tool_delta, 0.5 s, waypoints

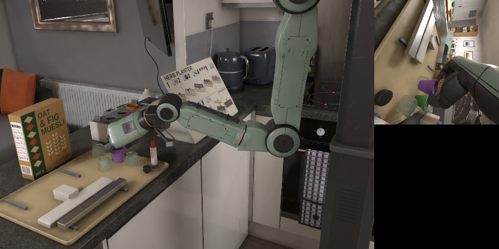R -252 504 1094, -37 64 67, -88 0 -48, 30, tips 20 22 149, 19 89 150, 8 52 78, -13 50 70. Base. Camera 603, -1 37 93, 100 4 0

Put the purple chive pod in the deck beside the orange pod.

R402456538510500509486t501510499i501490499m500501498r500501498 B500500500
